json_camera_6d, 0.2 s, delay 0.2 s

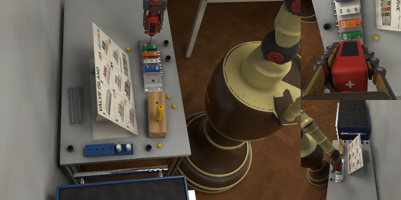R 8 -323 1362, -6 43 90, -100 -1 -7, 41. Base. Camera 1280, 7 -46 -89
{"arm": {"position": [0.008, -0.323, 1.362], "rotation": [0.023, 0.902, -0.432, -0.998, -0.005, -0.065], "gripper": 0.041}, "base": [0.000, 0.000, 0.000]}

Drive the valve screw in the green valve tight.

{"arm": {"position": [0.008, -0.322, 1.365], "rotation": [0.023, 0.902, -0.432, -0.998, -0.007, -0.069], "gripper": 0.032}, "base": [0.000, 0.000, 0.000]}
